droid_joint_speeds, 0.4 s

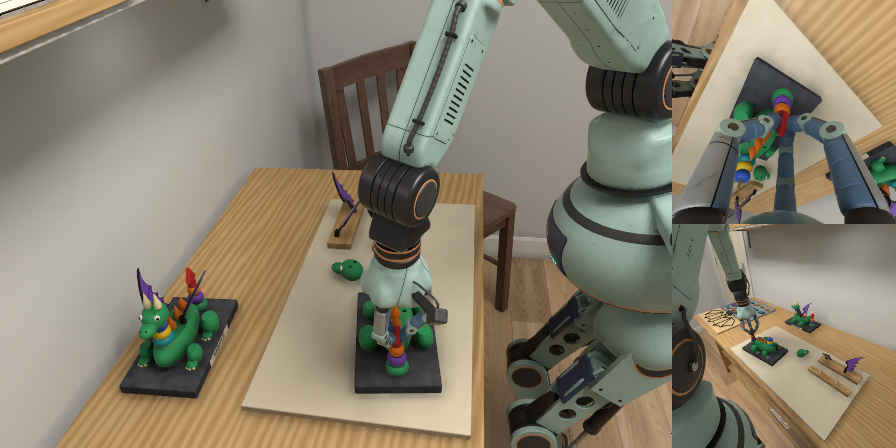R joints -47 35 106 -18 36 51, 327 344 108, 5 -7 -100, 98 18 4, 3, tips 0 -12 146, 6 6 144, -5 6 144. Torso joints 281. Base. Camera 243 934 684, 22 -81 -54, -98 -20 -8

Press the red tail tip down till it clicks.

[0.09, -0.03, 0.00, 0.28, -0.02, -0.23, 0.85, 0.000, 0.000, 0.000, 0.006, -0.007, 0.003, -0.006, -0.005, 0.003, 0.000, 0.000, 0.000, 0.000]
